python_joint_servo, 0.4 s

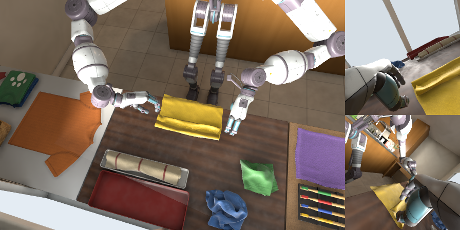R joints 95 56 -85 91 141 -67 -103, 651 -180 863, -1 43 -90, -39 83 40, 35, tips 21 30 153, 30 86 155, 6 86 154. L joints 44 58 -40 130 8 -59 67, 641 212 837, 33 -13 -93, -94 0 -34, 35, tips 21 -30 153, 30 -86 155, 6 -85 155. Torso joints 434. Base. Camera 1101 118 1812, -42 -17 -89, -26 96 -7
right.servo_j([1.664, 0.974, -1.479, 1.587, 2.469, -1.162, -1.800])
right.gripper.move(0.035)
right.move_thumb(0.021, 0.030, 0.153)
right.move_index(0.030, 0.086, 0.155)
right.move_middle(0.006, 0.086, 0.154)
left.servo_j([0.771, 1.007, -0.698, 2.273, 0.141, -1.032, 1.166])
left.gripper.move(0.035)
left.move_thumb(0.021, -0.030, 0.153)
left.move_index(0.030, -0.086, 0.155)
left.move_middle(0.006, -0.085, 0.155)
torso.move(0.434)
base.move(0.000, 0.000, 0.000)

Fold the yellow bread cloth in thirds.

right.servo_j([1.725, 1.074, -1.528, 1.769, 2.325, -0.940, -1.499])
right.move_thumb(0.021, 0.031, 0.153)
left.servo_j([0.875, 1.002, -0.730, 2.324, 0.269, -1.239, 1.098])
